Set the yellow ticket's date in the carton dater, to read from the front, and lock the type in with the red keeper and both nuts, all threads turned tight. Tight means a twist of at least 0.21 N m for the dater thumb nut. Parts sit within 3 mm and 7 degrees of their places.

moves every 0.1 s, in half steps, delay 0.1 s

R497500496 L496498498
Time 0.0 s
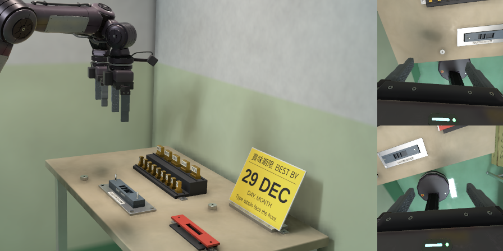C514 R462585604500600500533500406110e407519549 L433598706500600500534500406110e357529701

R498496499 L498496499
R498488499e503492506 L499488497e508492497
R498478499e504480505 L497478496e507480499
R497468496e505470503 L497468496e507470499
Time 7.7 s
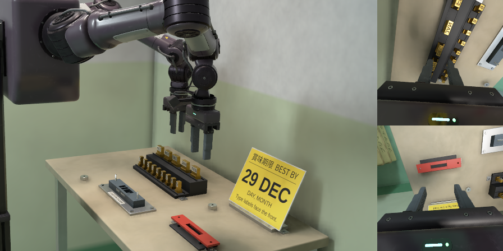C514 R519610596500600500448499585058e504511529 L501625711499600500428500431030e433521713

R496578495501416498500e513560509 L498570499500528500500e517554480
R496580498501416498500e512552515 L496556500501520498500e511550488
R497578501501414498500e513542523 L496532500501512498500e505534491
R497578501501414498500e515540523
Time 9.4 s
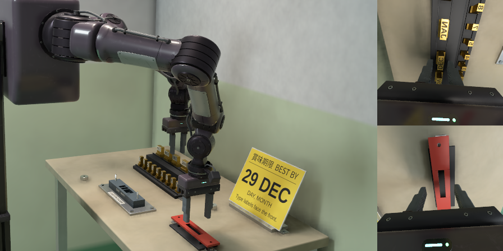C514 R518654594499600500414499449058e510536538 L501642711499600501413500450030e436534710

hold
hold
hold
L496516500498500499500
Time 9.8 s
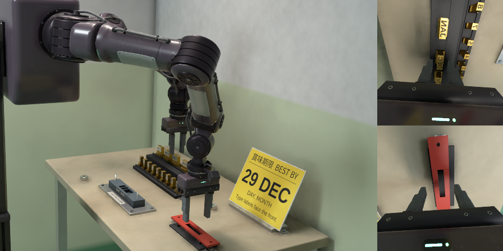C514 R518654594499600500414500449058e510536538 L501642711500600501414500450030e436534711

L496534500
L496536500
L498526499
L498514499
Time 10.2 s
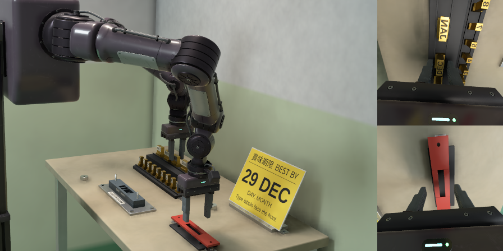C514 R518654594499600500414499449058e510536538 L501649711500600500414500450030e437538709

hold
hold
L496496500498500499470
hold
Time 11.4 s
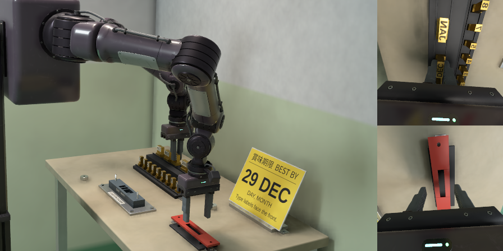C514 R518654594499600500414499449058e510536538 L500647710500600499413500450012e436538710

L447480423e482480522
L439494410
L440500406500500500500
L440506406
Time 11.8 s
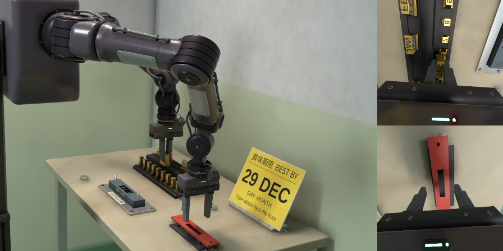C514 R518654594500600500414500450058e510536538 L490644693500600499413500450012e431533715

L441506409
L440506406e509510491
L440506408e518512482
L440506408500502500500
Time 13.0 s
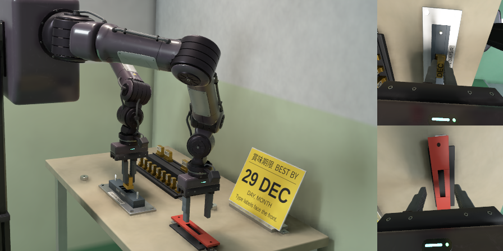C514 R518654594499600500414499449058e510536538 L464651652500600499413500450012e436543709

L498504499
L498504499
L497504501
hold
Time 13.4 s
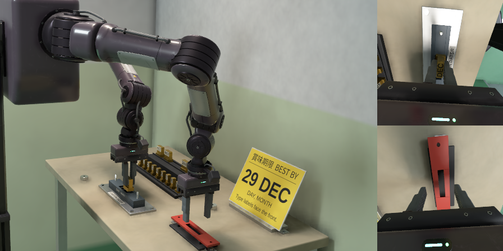C514 R518654594499600500414499449058e510536538 L464652652500600499413500450012e436544709

hold
hold
L496498503
L496500507502498501500
L496502507e504496497
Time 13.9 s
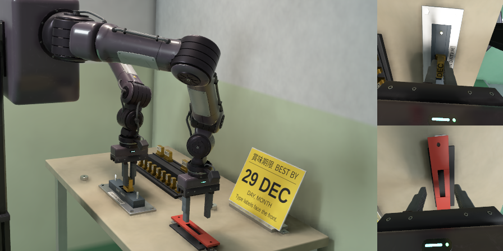C514 R518654594499600500414499449058e510536538 L464653652500600500413500450012e436544709

L496506503e504498497
L499508502e502504496
L497508501e502504496
L497508501
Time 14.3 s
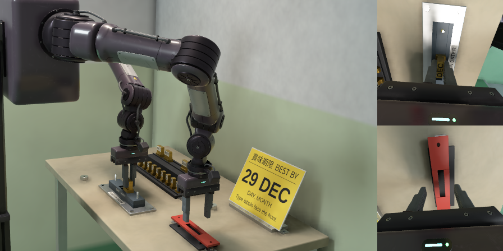C514 R518654594499600500414500450058e510536538 L464654653500600500414500450012e436544709

L496510500
L498498499
hold
hold
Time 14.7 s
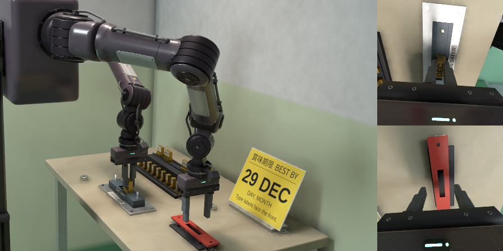C514 R518654594499600500414500449058e510536538 L464654653500600500414500450012e436544709

hold
hold
hold
L498498499
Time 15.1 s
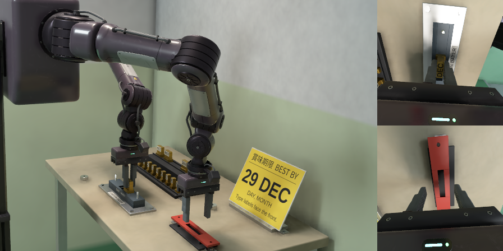C514 R518654594499600500414499449058e510536538 L464654653500600500414500450012e436544708

L500494500499500497500
L499492502
L495490504
L493494505
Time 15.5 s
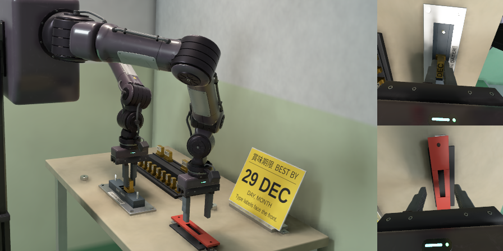C514 R518654594499600500414499450058e510536538 L465654653501600500414501450012e436544709

L494502503
L497508501
L497508501
L497508501
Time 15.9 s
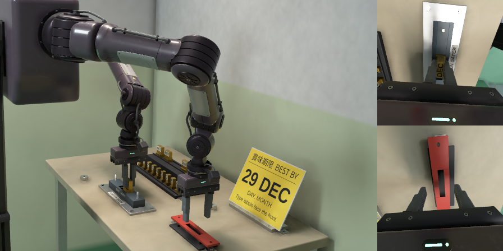C514 R518654594499600500414500449058e510536538 L464655653501600500414501450012e435544709

L497508501
L496508500
L496508500
L495506502
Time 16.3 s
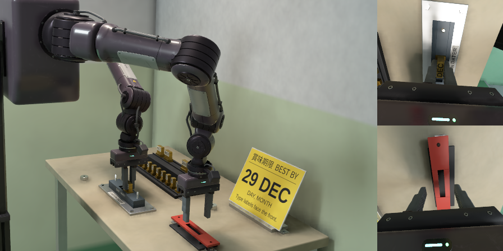C514 R518654594499600500414499449058e510536538 L464657653501600500414501450012e435546709

hold
hold
L496500500500500500518
hold
hold
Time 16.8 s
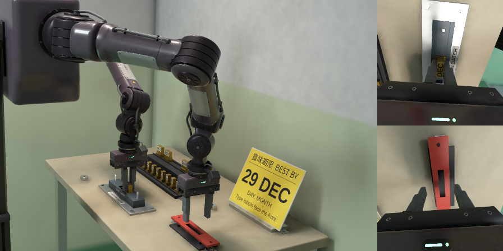C514 R518654594499600500414499449058e510536538 L464658654501600500414501450012e435546709

hold
hold
hold
L499496502
L505468503
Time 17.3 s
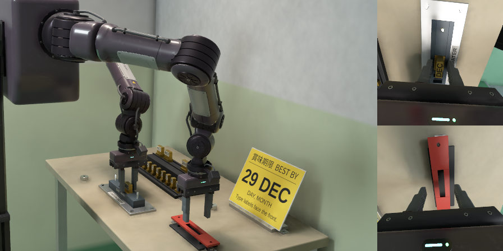C514 R518654594499600500414500449058e510536538 L464658653501600500414501450030e435546709

L515440506
L544446516
L575468525e523470482
L595488529e528484472
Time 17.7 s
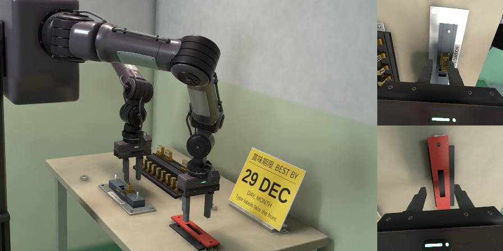C514 R518654594500600500414500449058e510536538 L469649655501600500414501450030e435541710

L601500532499502502500e530498464
L601506532e536502453
L596506532e536508449
L581510526
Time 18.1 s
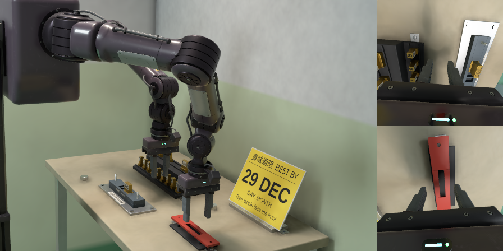C514 R518654594499600500414499449058e510536538 L491648662500600499413499450030e442539702

L560514520
L530510511
hold
L496500503
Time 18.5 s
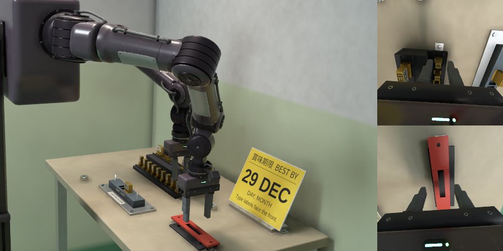C514 R518654594499600500414499449058e510536538 L505651666500600499413499450030e447542694

hold
L496500503
L493516510502500501500
L489532517
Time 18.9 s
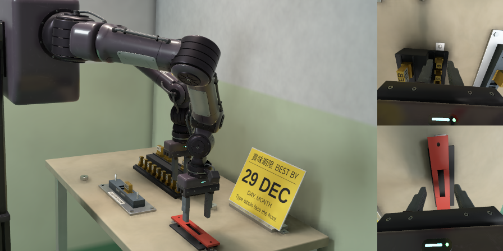C514 R518654594500600500414500449058e510536538 L505651666500600499413500450030e447542694

L490534515
L495528509
L495518502
hold
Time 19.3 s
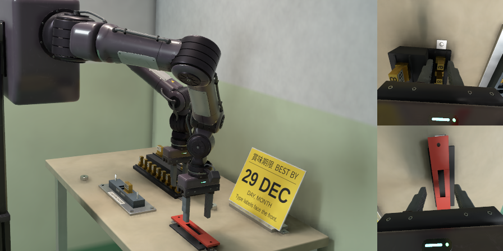C514 R518654594499600500414499449058e510536538 L504658669500600500413500450030e447546692

hold
L497498501501500498470
hold
hold
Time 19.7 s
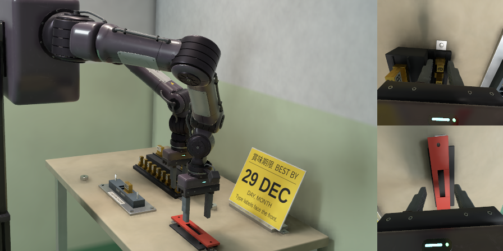C514 R518654594499600500414500449058e510536538 L504659669500600500413500450030e447547692

hold
hold
hold
L496496500
L494482499
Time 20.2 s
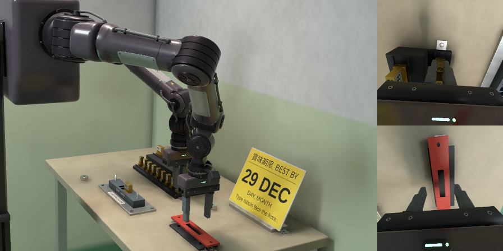C514 R518654594499600500414499449058e510536538 L504659669500600501413500450012e447547692

L488466498
L461458493
L429460488e476468551
L413468486e472472551
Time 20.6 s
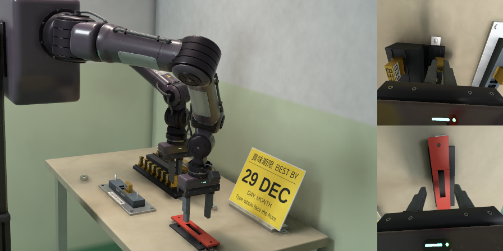C514 R518654594499600500414499449058e510536538 L499652668501600501413501450012e445543698

L407476484499498502500
L406482481
L406484481
L405484483
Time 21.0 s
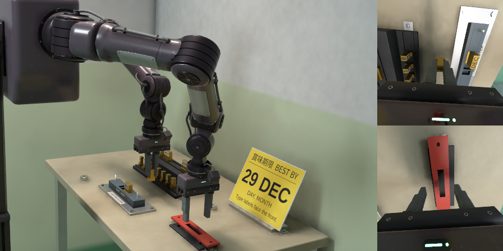C514 R518654594500600500414500449058e510536538 L479647664500600500414500450012e437538709

L409488484e473494526
L428504487
L451520490
L473522495
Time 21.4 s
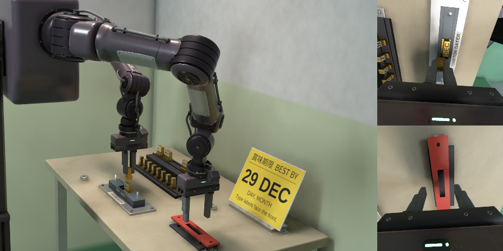C514 R518654594500600500414500450058e510536538 L462647661500600500414500450012e431538715

L492514498
L497510501
L497508501
L497506501
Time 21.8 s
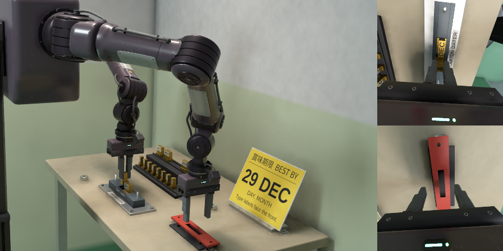C514 R518654594499600500414499449058e510536538 L460650660500600500414500450012e430541715

L497504501
L497504501
L498504499
hold
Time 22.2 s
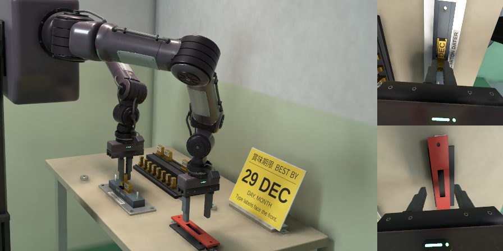C514 R518654594499600500414500449058e510536538 L460652661500600500414500450012e430542715

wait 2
L497500501
L496506503
L496510503
L497510501
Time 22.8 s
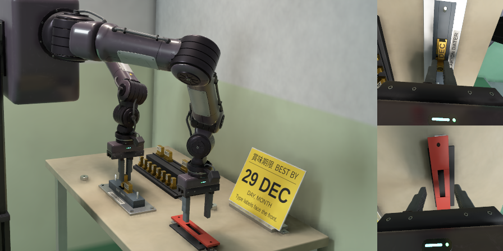C514 R518654594499600500414500449058e510536538 L460653660500600500414500450012e430542715

L497510501
L497510501
L497508501
L496508500
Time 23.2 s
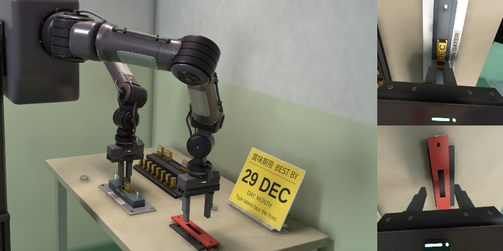C514 R518654594499600500414499449058e510536538 L460655661500600500414500450012e430544714

L496510500
hold
hold
L497498501
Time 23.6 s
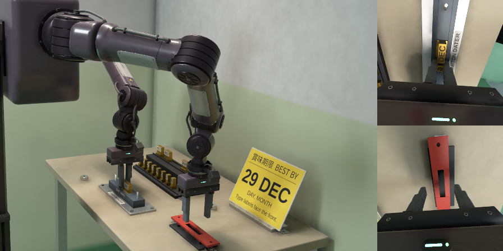C514 R518654594499600500414499449058e510536538 L460657660500600500414500450012e430545714

hold
hold
hold
hold
hold
L497500501500500500518
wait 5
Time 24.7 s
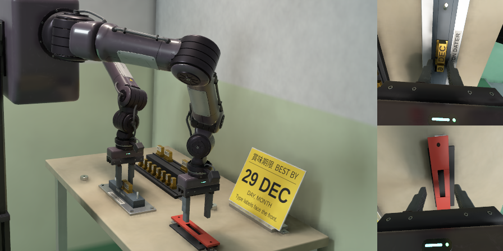C514 R518654594499600500414500449058e510536538 L460657661500600500414500450030e430545714

L497484501
L497458505
L504446522
L514452552
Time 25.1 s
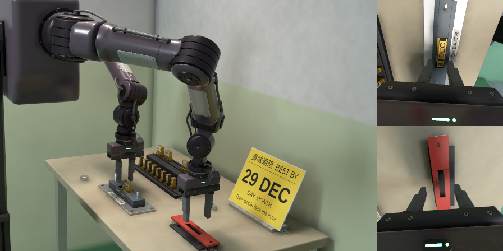C514 R518654594499600500414499449058e510536538 L460651662500600500414500450030e430543715

L520470575
L525490587
L527502591e474480520
L527504591
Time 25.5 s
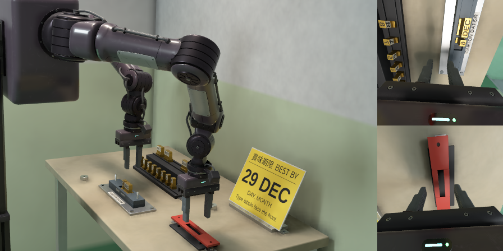C514 R518654594499600500414500449058e510536538 L465646678500600500414500450030e423536722

L526504590
L526504590
L527504591501502498500
L526506590
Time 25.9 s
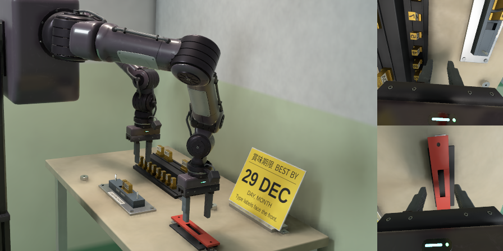C514 R518654594499600500414499449058e510536538 L472647698500600500413500450030e418534725

L520508583
L517512563e513506493
L511512540e514504491
L503506515
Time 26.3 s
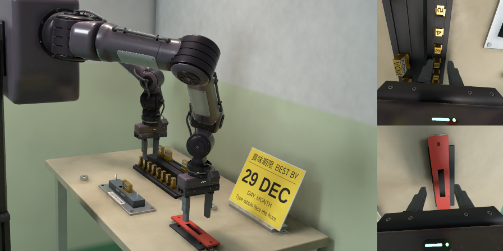C514 R518654594500600500414499449058e510536538 L477650714500600500413500451030e418534725

hold
hold
L498498499
L496506503
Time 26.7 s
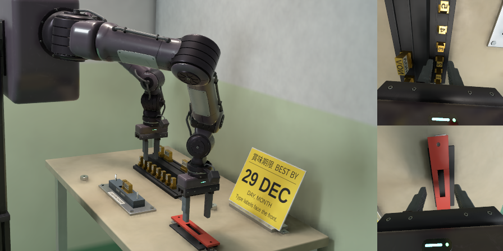C514 R518654594500600500414500449058e510536538 L477651715500600500413500451030e419534724

L494524508498498499500
L491536509
L493534505
L497522501
